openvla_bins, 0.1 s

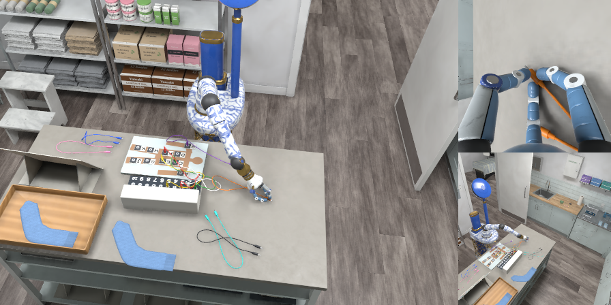R 196 232 2140, 61 73 32, -61 17 77, 13, tips 0 -15 146, 13 4 145, -13 5 146. Base. Camera 1796, 1 -65 -76

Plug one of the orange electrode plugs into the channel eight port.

128 128 129 128 128 128 17 128 129 128 128 128 128 127 129 128 128 128 128
